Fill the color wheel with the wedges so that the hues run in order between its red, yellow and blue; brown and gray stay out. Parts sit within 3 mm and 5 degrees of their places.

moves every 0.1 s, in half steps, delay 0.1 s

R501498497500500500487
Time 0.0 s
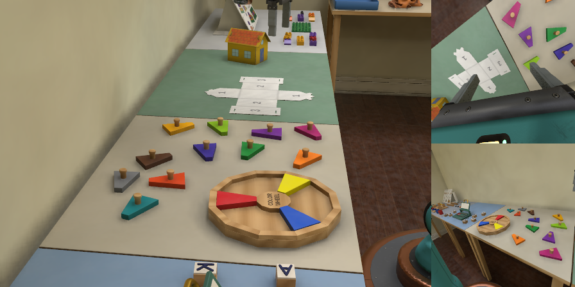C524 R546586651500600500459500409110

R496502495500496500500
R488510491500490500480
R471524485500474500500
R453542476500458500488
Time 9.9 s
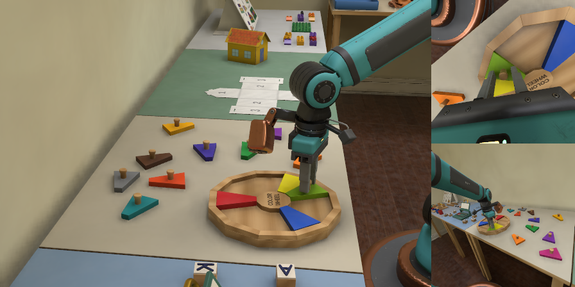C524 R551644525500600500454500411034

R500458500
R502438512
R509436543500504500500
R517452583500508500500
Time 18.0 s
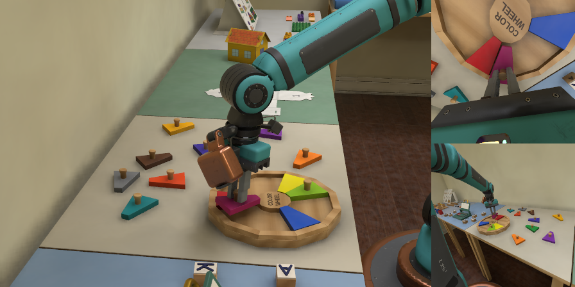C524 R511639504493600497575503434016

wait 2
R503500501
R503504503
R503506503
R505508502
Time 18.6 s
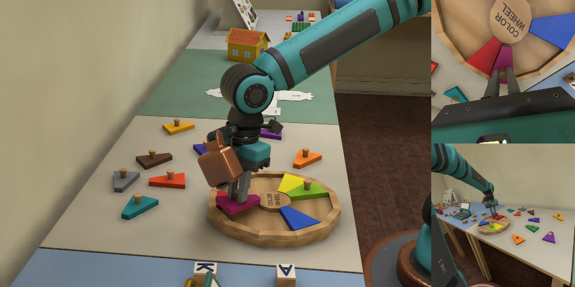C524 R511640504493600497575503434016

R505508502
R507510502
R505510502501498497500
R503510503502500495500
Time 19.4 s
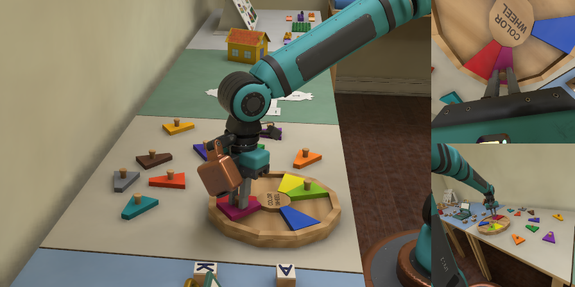C524 R512644504499600500576501434016

R501500502501500497500
hold
hold
R501500502501500502518
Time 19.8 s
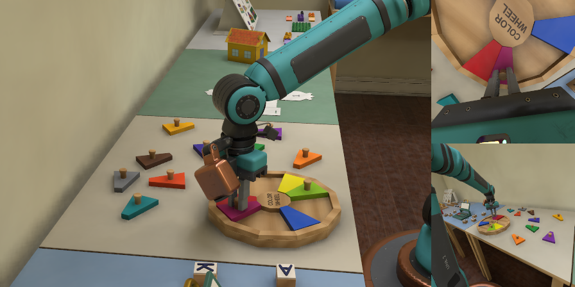C524 R512644504501600500576500435016

hold
hold
R503496501500500500500
R503490501
R503466501
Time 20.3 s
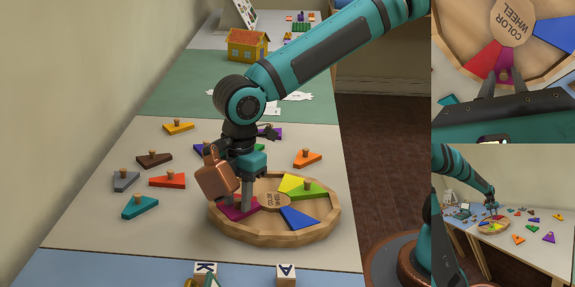C524 R511644504500600500576500434034

R498440501
R471432508
R438442518
R397468528500502500500
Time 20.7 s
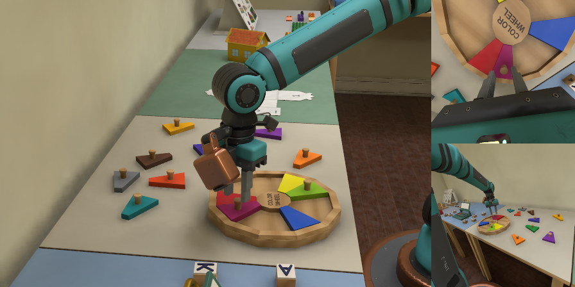C524 R509636505500600500576500435034

R370484535
R355494539
R350498543501502502500
R350502543501502502500
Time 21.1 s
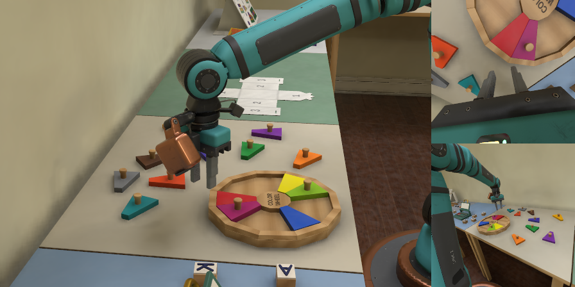C524 R487633511500600500575500434034

R355508541
R374522534500502500500
R403534526500502500500
R440540517
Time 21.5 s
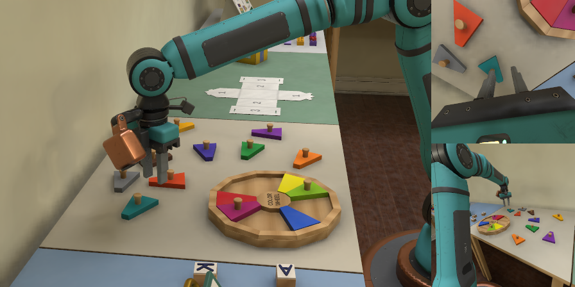C524 R463636517501600500574499433034

R474536509
R493524505
R503512501
hold
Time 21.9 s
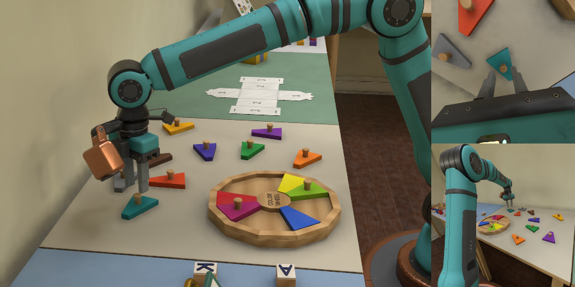C524 R458642519501600500574500433034

hold
hold
hold
R503508501
R503520501
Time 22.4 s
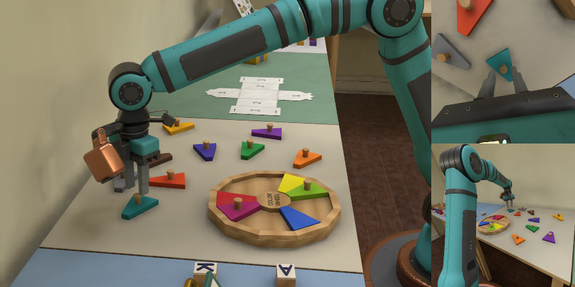C524 R458643519500600500574500433034

R502532499
R502534499
R502526499
R503514501501500502466
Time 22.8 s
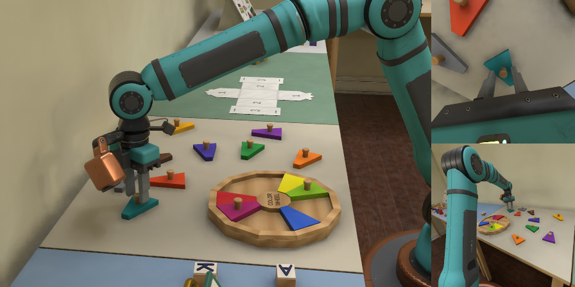C524 R458648519500600500574500433034

hold
R503498501
hold
R501494502
R501472502
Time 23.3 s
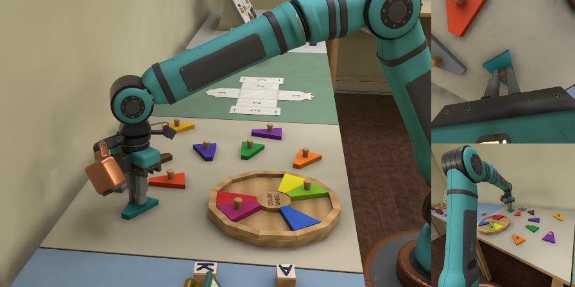C524 R458649519500600500574500433016

R504446501500502500500
R518418498498508501500
R538408493497518499500
R580422487499540498500
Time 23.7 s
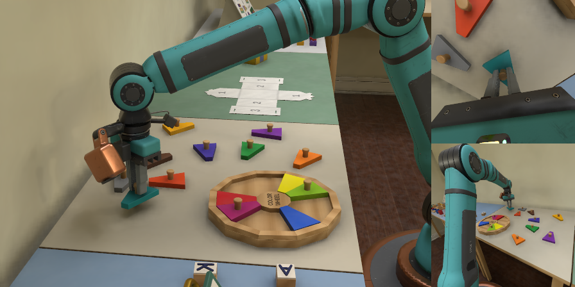C524 R460639518500600500571500430016

R620448481499562496500
R653476476499578496500
R663488474499584496500
R665496474500584494500
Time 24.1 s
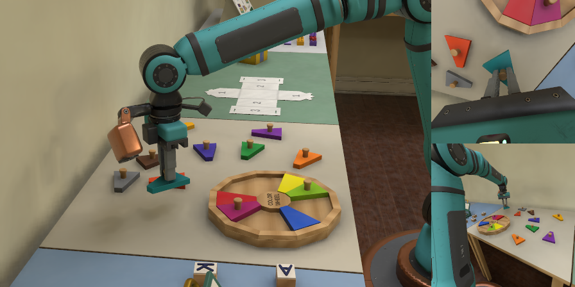C524 R486632514502600499532498405016

R664498472500584494500
R665498474500584494500
R667496473500586494500
R665496474502586493500
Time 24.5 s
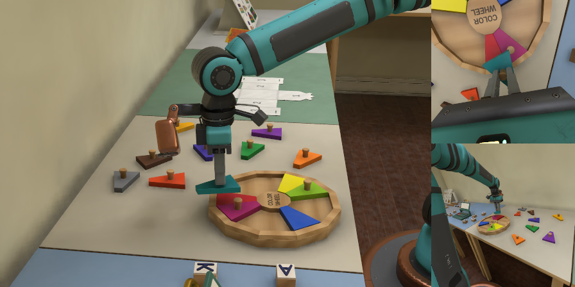C524 R513632509504600497482498402016

R665496474502584493500
R660498473502582493500
R655498475502580495500
R632506479502568495500
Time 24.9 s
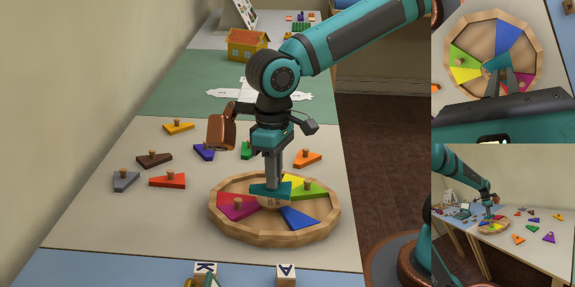C524 R537633505505600496443500418016

R604516482503554497500
R562528491501532497500
R530532496501516497500
R510526499
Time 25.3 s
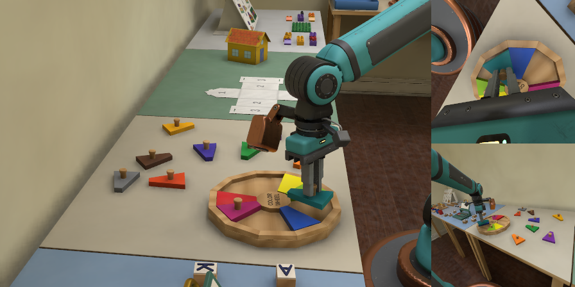C524 R550637502506600496425502434016

hold
R502504499
hold
hold
R501500502
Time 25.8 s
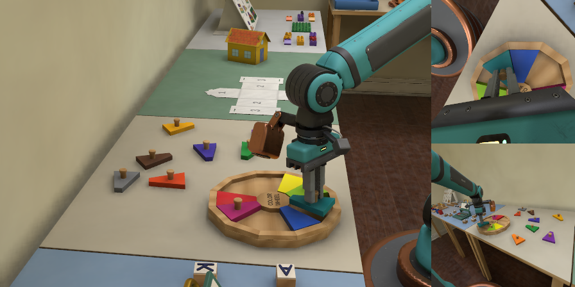C524 R550639502507600496425503434016

R501504502
R501508502
R499510503
R499510503
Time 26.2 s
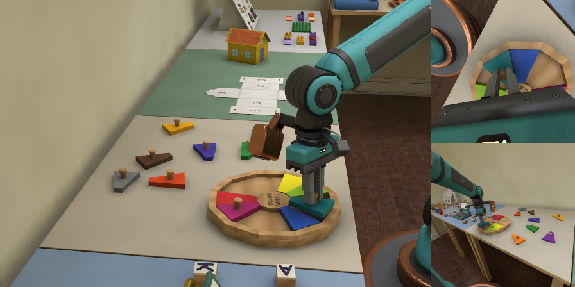C524 R550641502507600496425503434016

R499510503
R501510502501502502500
R500510500504502505500
R502510499505500509500
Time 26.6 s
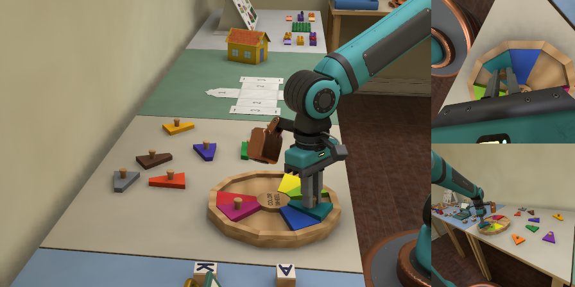C524 R549643502505600497424502435016

R504510499506500511500
R504508499506500511500
hold
hold
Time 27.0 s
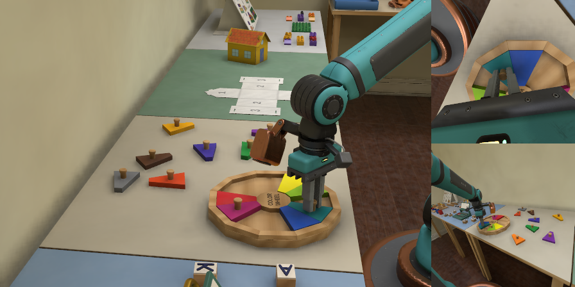C524 R550644502500600501424500435016

hold
R502498499500500500518
hold
hold
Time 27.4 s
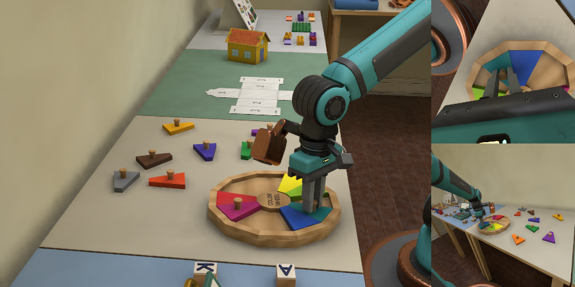C524 R550644502500600501424500435034

hold
R503492501
R503468501
R498440507500502500500
R483432529500510500500
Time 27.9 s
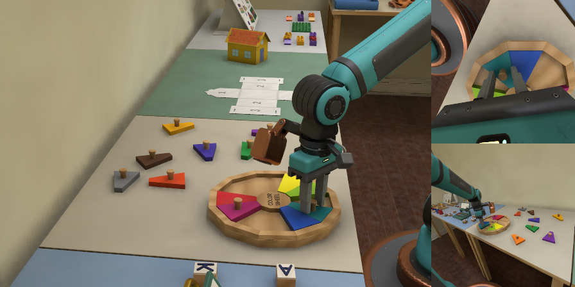C524 R550642502500600501424501435034

R464444561500522500500
R439468598500536500500
R423484625498544501500
R413494639501550502500
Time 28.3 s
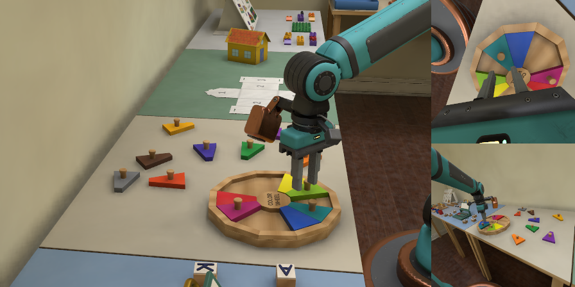C524 R543633513500600500416500446034

R411498644501552502500
R411500644503552501500
R410498646501552502500
R410498646503552501500
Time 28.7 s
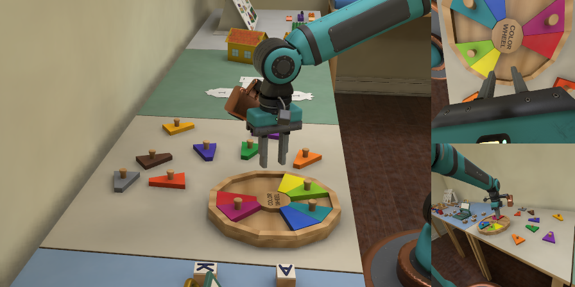C524 R526633540500600499403500477034

R410498646503552501500
R410500646503552501500
R410500646503552501500
R410502646503552501500
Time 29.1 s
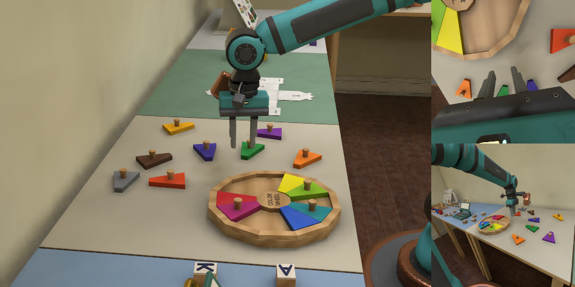C524 R513633561500600499400500503034

R412506641502550499500
R423520625500544500500
R439532602500536500500
R459542565501524502500
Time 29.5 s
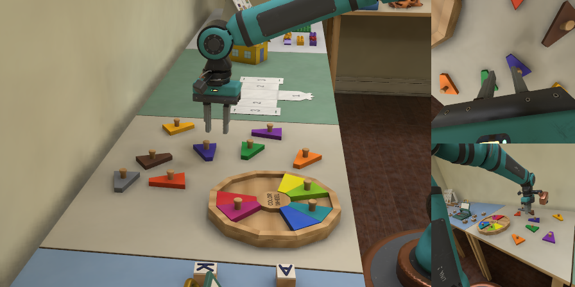C524 R497636586500600499406501533034

R478540535
R492530513503504501500
R499516503
R502506499
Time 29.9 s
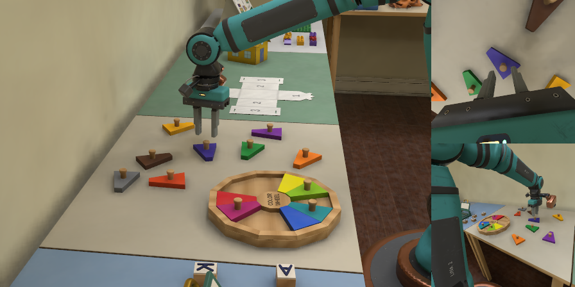C524 R495641590500600500408500538034

hold
hold
hold
R500512500
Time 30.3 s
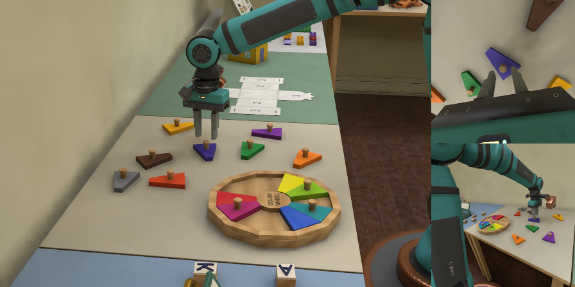C524 R495642590500600500408500538034

R502524499
R502534499
R502534499
R503524501
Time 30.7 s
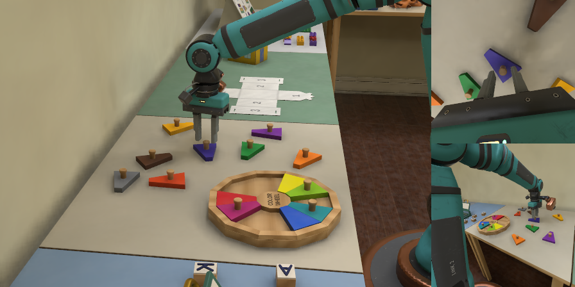C524 R495646590500600500408500538034

R501514502500500500466
R503504501
hold
R502500499
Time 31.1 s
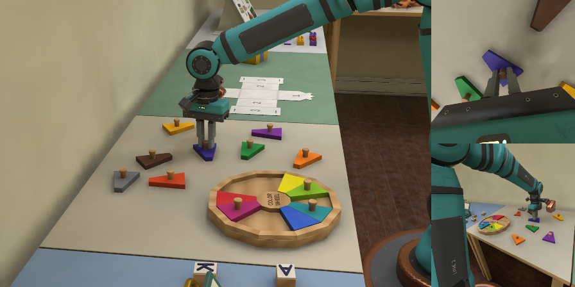C524 R494649590500600500408500538016

R502496499
R502476499
R503448497
R506418487500490500500
R513404472498476501500
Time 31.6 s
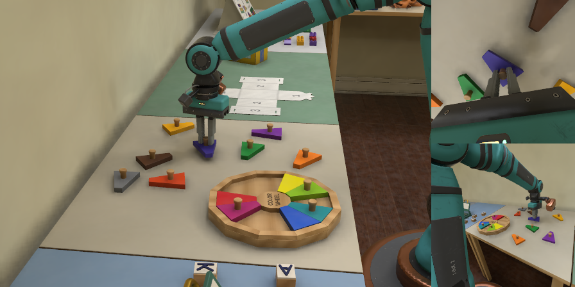C524 R495640589500600500407500536016

R524424441498448501500
R534452411498424501500
R542478390498406501500
R546492384496400501500
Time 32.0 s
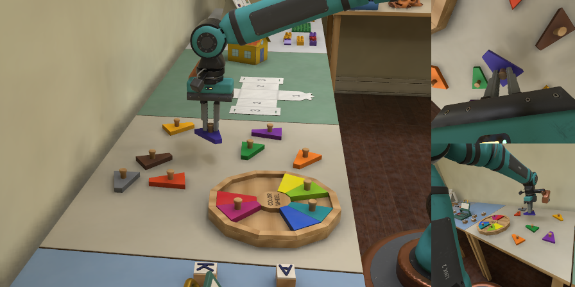C524 R499633577500600500400500500016

R548496383496398501500
R545498382494398502500
R547498381495398504500
R545498382495398504500
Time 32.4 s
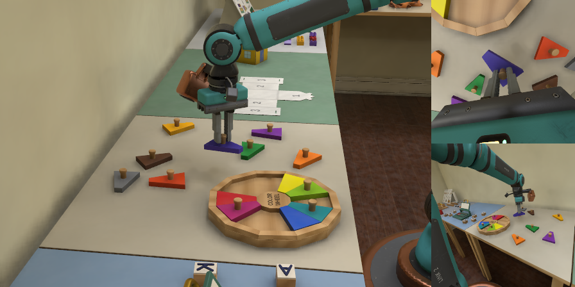C524 R506632557500600498418499443016

R547498381495398504500
R545498382495400504500
R545498382495400504500
R545498382495400504500
